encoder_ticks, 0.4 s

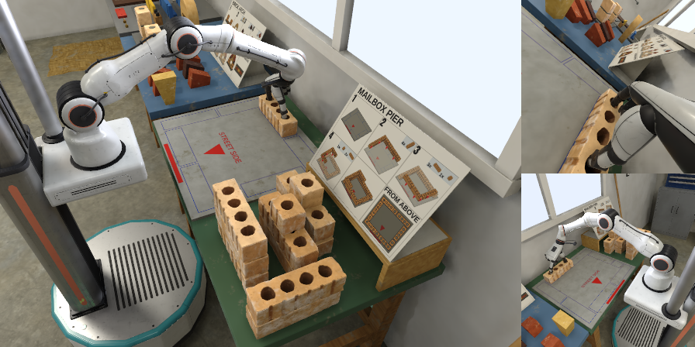R joints -2 61 58 23 72 -131, 772 158 79, 10 0 -100, 1 100 0, 82, tips 23 -4 176, 22 135 178, 9 64 90, -14 60 80, -31 59 72. Torso joints 498. Base. Camera 167 -1084 961, 29 68 -67, 92 -40 -1
2026,2738,2713,2308,2870,557,82,23,-4,176,22,135,178,9,64,90,-14,60,80,-31,59,72,498,0,0,2048

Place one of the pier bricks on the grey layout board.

2025,2740,2711,2306,2871,557,88,24,-8,176,23,138,178,9,64,90,-14,61,80,-31,59,73,498,0,0,2048
